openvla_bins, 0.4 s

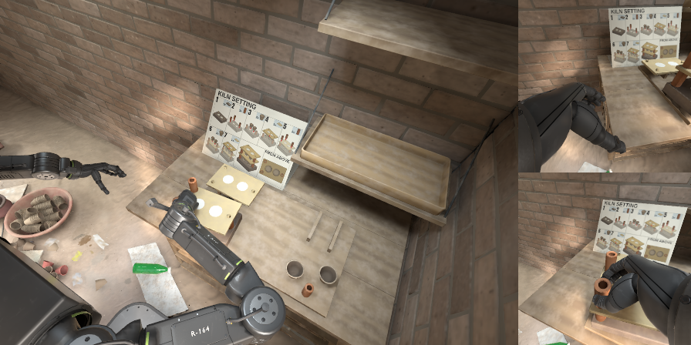R -266 98 848, -56 27 78, 48 -66 57, 21, tips 14 24 104, 18 57 105, 4 58 105, -10 52 102, -23 54 92. L -521 37 944, 52 71 48, -31 68 -67, 75, tips 13 5 105, 18 -83 105, 3 -83 105, -11 -84 103, -23 -81 90. Base. Camera 897, 5 -64 -77

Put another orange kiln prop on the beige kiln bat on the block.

129 128 127 128 128 128 85 128 123 129 128 133 129 128 132 128 128 131 128 128 131 128 128 128 128 128 128 128 237 128 128 128 128 128 128 128 128 128 128 128 128 128 128 128 128 128 128
